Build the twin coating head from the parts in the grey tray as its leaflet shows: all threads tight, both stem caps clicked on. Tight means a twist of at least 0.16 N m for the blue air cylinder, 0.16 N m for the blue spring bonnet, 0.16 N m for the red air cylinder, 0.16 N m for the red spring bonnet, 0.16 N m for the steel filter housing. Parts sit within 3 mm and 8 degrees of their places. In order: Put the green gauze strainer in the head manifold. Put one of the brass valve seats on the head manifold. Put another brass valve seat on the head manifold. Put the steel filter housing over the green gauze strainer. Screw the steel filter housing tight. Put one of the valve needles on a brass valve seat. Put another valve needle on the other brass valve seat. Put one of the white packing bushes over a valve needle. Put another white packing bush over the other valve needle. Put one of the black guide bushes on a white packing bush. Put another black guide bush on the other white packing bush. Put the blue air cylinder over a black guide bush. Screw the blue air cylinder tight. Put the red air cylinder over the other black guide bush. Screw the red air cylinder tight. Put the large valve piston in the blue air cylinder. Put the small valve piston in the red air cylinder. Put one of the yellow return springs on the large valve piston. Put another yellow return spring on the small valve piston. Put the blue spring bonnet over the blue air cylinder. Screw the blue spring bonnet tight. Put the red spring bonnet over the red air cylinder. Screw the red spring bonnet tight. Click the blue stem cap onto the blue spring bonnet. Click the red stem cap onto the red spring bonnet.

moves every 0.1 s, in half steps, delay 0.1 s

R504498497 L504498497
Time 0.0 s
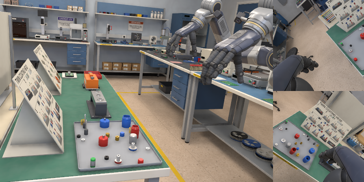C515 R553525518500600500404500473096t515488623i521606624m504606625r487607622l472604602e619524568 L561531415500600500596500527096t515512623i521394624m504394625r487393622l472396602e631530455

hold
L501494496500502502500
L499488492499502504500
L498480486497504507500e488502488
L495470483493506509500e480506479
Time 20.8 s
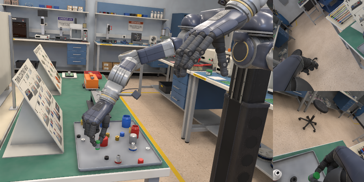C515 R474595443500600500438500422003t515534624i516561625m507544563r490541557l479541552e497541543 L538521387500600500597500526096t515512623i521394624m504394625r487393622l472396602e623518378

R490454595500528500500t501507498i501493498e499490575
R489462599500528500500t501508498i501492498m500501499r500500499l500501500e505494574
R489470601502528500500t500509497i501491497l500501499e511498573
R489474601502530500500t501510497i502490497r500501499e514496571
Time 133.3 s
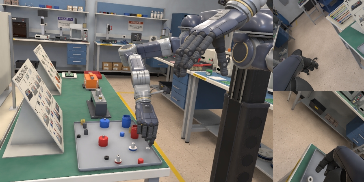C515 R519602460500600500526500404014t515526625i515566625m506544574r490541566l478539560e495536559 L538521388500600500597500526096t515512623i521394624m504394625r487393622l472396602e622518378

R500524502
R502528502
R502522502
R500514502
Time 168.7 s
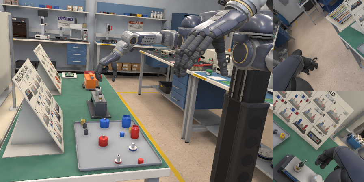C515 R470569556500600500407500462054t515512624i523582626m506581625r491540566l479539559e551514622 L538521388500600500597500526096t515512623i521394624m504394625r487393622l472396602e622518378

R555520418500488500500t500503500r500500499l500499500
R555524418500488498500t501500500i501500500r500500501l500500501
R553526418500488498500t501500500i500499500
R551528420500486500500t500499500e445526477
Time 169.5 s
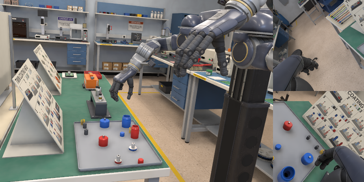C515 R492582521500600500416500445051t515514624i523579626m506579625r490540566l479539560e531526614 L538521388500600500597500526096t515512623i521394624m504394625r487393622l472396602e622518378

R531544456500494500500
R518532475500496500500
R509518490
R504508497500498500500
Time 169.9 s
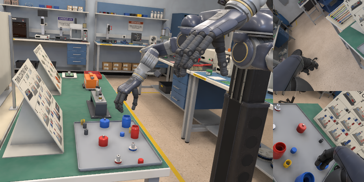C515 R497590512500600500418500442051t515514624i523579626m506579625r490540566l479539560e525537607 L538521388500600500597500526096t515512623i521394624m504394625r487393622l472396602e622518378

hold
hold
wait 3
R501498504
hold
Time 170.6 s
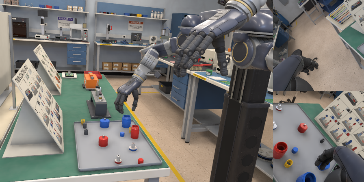C515 R498591512500600500419500442051t515514624i523579626m506579625r490540566l479539560e525538607 L538521388500600500597500526096t515512623i521394624m504394625r487393622l472396602e622518378

hold
hold
R502510502e500500500
R504522499e502508500
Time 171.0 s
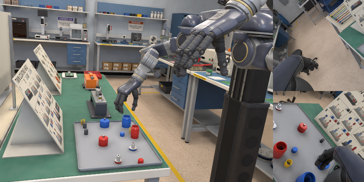C515 R497591512500600500419500442051t515514624i523579626m506579625r490540566l479539560e525538607 L538521388500600500597500526096t515512623i521394624m504394625r487393622l472396602e622518378

R504534499e508520497
R502542502e512522498
R502536502e510518498
R502524502e508514499
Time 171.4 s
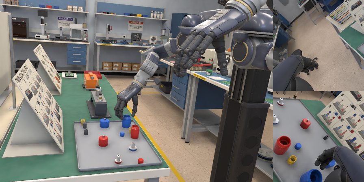C515 R498599512500600500419500442051t515514624i523579626m506579625r490540566l479539560e527541606 L538521388500600500597500526096t515512623i521394624m504394625r487393622l472396602e622518378

R502512502e504508499
Re500502500
hold
Rt500504500i500496500m500496500
Rt500505500i500495500m500495500
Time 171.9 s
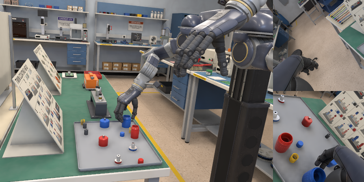C515 R498601512500600500419500442051t515514624i523579626m506579625r490540566l479539560e528543606 L538521388500600500597500526096t515512623i521394624m504394625r487393622l472396602e622518378

Rt500505500i500495500m500495500
Rt500504500i500494500m500495500
Rt500504500i500494500m500495500
Rt500504500i500494500m500495500
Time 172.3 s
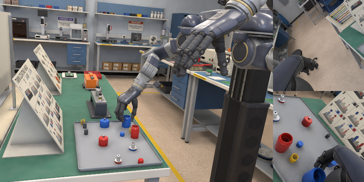C515 R498601512500600500419500442039t515519624i523573626m506573625r490540566l479539560e528543606 L538521388500600500597500526096t515512623i521394624m504394625r487393622l472396602e622518378

Rt500499500i500499500m500495500
Rt500504499i500497499m500498499r500500499l500500499
Rt501510498i500495498m500497498r500500497l500500498
Rt501512498l501500497
Rt500509498i499496499r500500497
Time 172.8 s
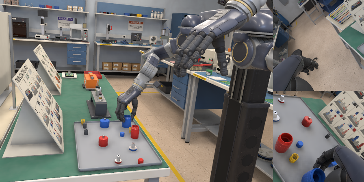C515 R498601512500600500419500442035t515520624i524569625m506570625r490540565l478539559e528543606 L538521388500600500597500526096t515512623i521394624m504394625r487393622l472396602e622518378

Rt500510498i499495499m500496499r500500497l501501497
Rr500500497
Rt501509499r500500497l500500498
Rr500500497l500500498
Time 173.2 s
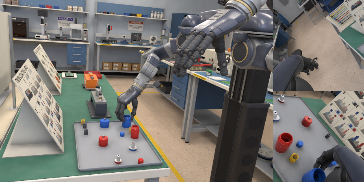C515 R498601512500600500419500442034t515521624i524570625m506570625r490540561l479540555e528543606 L538521388500600500597500526096t515512623i521394624m504394625r487393622l472396602e622518378

hold
R502486502500498500500r500501497l500501498
R500472502500494500500
R497454505500484502500
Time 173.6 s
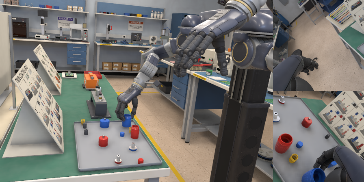C515 R498600512500600500419500441034t515521624i524570625m506570625r490540558l478541553e527542606 L538521388500600500597500526096t515512623i521394624m504394625r487393622l472396602e622518378

R493440509500472500500t501510498r500501499l500501498
R489436516500466500500t501512498i499494499m500495499e490388524
R485442519500464500500t501513497i499493499r500502499e498380523
R484450523500464500500t501514497m500494498e506380513 Le500500500
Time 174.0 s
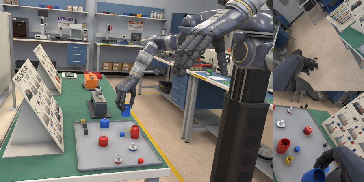C515 R496587515500600501434500425034t515521624i524570625m506570625r490542556l478542551e525525610 L538521388500600500597500526096t515512623i521394624m504394625r487393622l472396602e622518378

R478454526498464498500e513390506
R474458529498466498500i499492498e519418503
R473460529500466500500e519462507
R473466529500464500500e516506509
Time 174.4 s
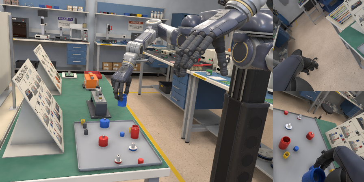C515 R490578520500600501455501411033t515522624i524570625m506570625r490543556l478542550e527503612 L538521388500600500597500526096t515512623i521394624m504394625r487393622l472396602e622518378

R473470531498464500500e514532512
R473472533498464498500e508540509
R471472533500464500500e496536501
R471476533500462500500e487526494
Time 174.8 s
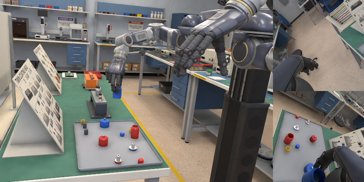C515 R484571527500600500480500402033t515522624i524570625m506570625r490543556l478542550e531507615 L538521388500600500597500526096t515512623i521394624m504394625r487393622l472396602e622518378

R469478534500462500500
R468480536500464500500
R466482538500466500500
R464484541500464500500
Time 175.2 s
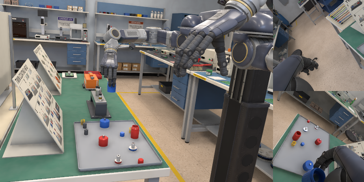C515 R476567534500600500508500400033t515522624i524570625m506570625r490543556l478542550e528512613 L538521388500600500597500526096t515512623i521394624m504394625r487393622l472396602e622518378

R462486541500464500500e464502478
R459490544502466500500e460494470
R457492546502468500500e458496469
R466498536500474500500e467500473
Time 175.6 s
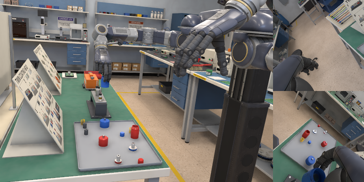C515 R467564544500600500534500406033t515522624i524570625m506570625r490543556l478542550e521513608 L538521388500600500597500526096t515512623i521394624m504394625r487393622l472396602e622518378

R478504524500484502500
R492504512
R501500504
R502498502
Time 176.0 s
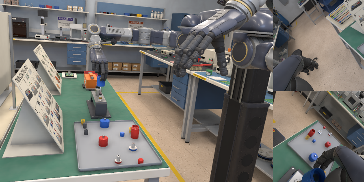C515 R463565548500600499543500410033t515522624i524570625m506570625r490543556l478542550e516513605 L538521388500600500597500526096t515512623i521394624m504394625r487393622l472396602e622518378

hold
R502500500
R502508500
R502516502
R502522502
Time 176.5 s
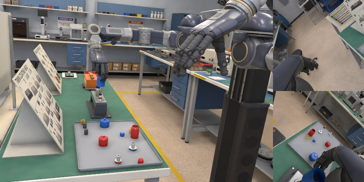C515 R463566548500600500543500410033t515522624i524570625m506570625r490543556l478542550e516514605 L538521388500600500597500526096t515512623i521394624m504394625r487393622l472396602e622518378

R502526502
R504530501
R502532502e500512498
R502532500e497510496
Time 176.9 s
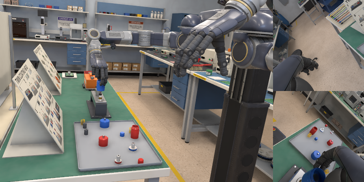C515 R463572548500600500543500410033t515522624i524570625m506570625r490543556l478542550e516517605 L538521388500600500597500526096t515512623i521394624m504394625r487393622l472396602e622518378

R502530500
R502530500
R502528500
R502522500
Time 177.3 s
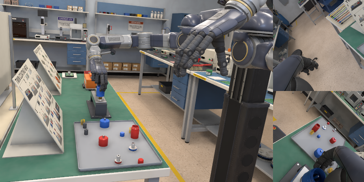C515 R463579548500600500543500410033t515522624i524570625m506570625r490543556l478542550e516520604 L538521388500600500597500526096t515512623i521394624m504394625r487393622l472396602e622518378

R502514502
R502506502
hold
hold
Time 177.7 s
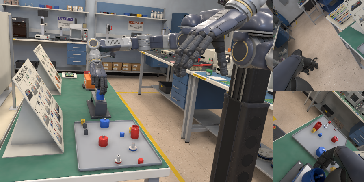C515 R463582548500600500543500410033t515522624i524570625m506570625r490543556l478542550e516523604 L538521388500600500597500526096t515512623i521394624m504394625r487393622l472396602e622518378

hold
R502500502500520500500e515498514
R502500502500546500500
R502502502500574500500e558498545
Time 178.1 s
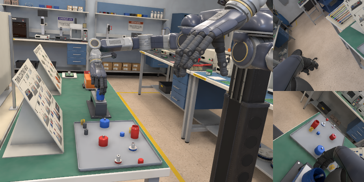C515 R463583548500600500533500406033t515522624i524570625m506570625r490543556l478542550e517522605 L538521388500600500597500526096t515512623i521394624m504394625r487393622l472396602e622518378

R502502502500594500500
R502500502500600500500e569474545
R500502502500596500500
R502502502498582500500t503513497e531432517
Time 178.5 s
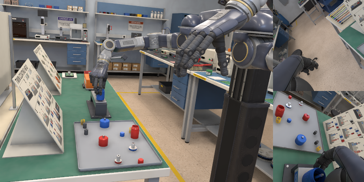C515 R463583548500600501466501406033t514522624i524570625m506570625r490543556l478542550e531520615 L538521388500600500597500526096t515512623i521394624m504394625r487393622l472396602e622518378

R502500502500564502500
R502502502500554502500
R502502502500552500500
R502502502500550500500
